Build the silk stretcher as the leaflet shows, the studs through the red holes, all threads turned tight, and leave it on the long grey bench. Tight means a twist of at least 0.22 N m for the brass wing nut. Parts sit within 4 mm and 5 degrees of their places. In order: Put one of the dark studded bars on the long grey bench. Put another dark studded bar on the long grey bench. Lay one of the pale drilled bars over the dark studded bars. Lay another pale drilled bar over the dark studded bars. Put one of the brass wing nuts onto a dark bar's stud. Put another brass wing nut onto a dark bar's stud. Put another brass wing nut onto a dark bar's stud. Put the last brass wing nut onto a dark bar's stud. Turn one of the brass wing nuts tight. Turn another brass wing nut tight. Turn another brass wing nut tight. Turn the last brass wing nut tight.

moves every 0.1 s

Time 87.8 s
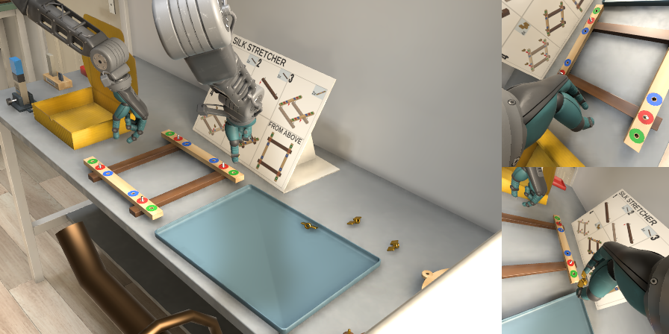C531 R486671559492600501502499600020t514523624i515572625m506543568r490542560e479565468 L416685605459591492411458483010t515471624i516436625m506457574r490460566e344586643

R444493514501507530500
R444497514502507528500
R442501514503507526500
R442503513503507523500e481519508
R441507513503507521500e471521509
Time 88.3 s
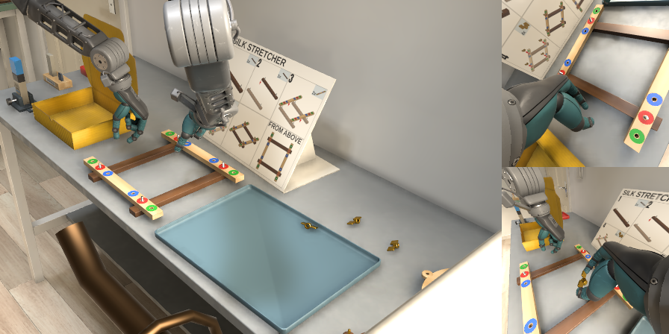C531 R454669567446583509516500599020t514523624i515572625m506543568r490542560e478571471 L416685605459591492411458483010t515471624i516436625m506457574r490460566e344586643

R440510513503507519500e465522511
R441513514503507517500
R440516513504507516500
R440519512504507514500
R443521512503507512500
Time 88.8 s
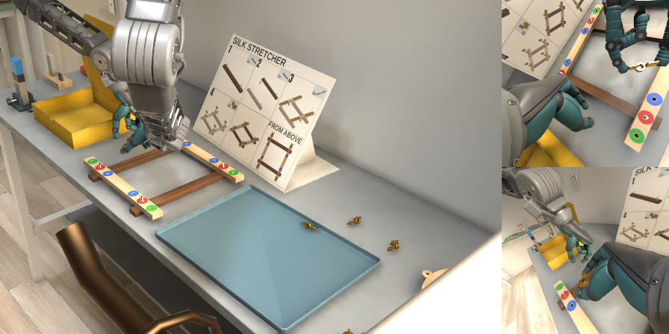C531 R421676575425562522528500596020t514523624i515572625m506543568r490542560e455583480 L416685605458591492411458483010t515471624i516436625m506457574r490460566e344586643

R453521510502505509500
R466519507502504507500
R482515503
R493512501
R500507500500500500500
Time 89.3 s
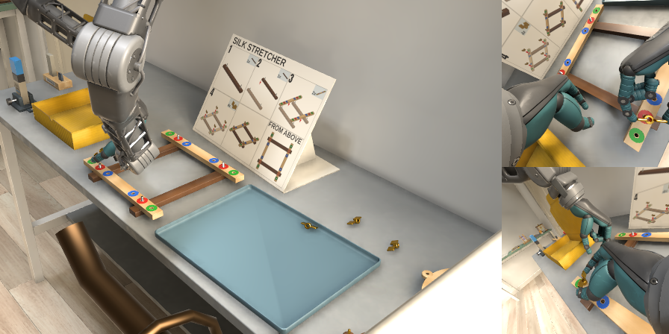C531 R405684578420553529534500594020t514523624i515572625m506543568r490542560e440588490 L416685605459591492411458483010t515471624i516436625m506457574r490460566e344586643

hold
R500500500
hold
hold
R500501499499500500500
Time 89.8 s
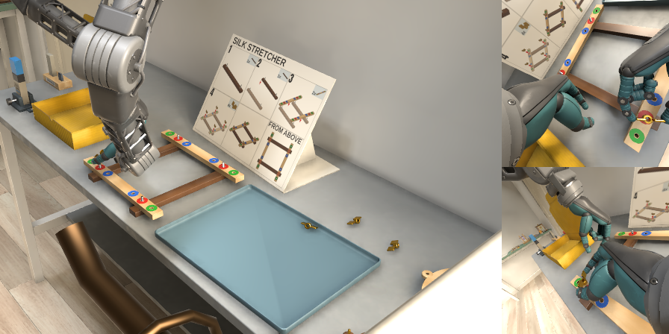C531 R405685578420552529535501594020t514523624i515572625m506543568r490542560e440589491 L416685605459591492411458483010t515471624i516436625m506457574r490460566e344586643

R500502498498500500500
R500502498
R499502499499500500500
R499502499
R500502500
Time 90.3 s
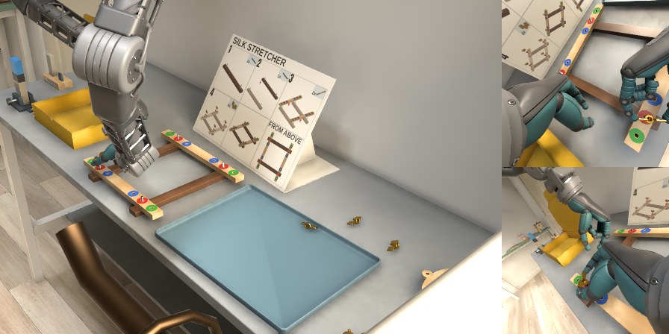C531 R404686578420553528535503594020t514523624i515572625m506543568r490542560e440589491 L416685605459591492411458483010t515471624i516436625m506457574r490460566e344586643

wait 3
R500500500
R499501499
R499503499
R500504500
hold
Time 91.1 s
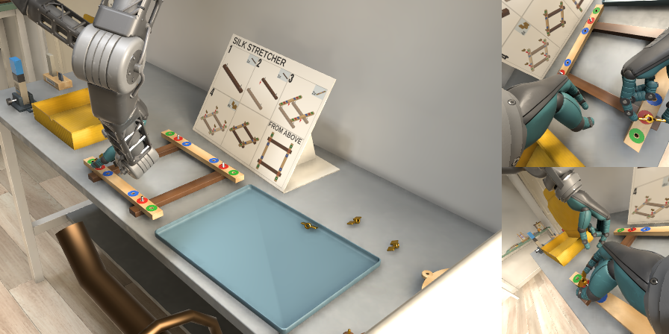C531 R404687577420553528535502594020t514523624i515572625m506543568r490542560e440589492 L416685605459591492411458483010t515471624i516436625m506457574r490460566e344586643

R500501500
hold
hold
R500502500
R500504500t500503499i500496499
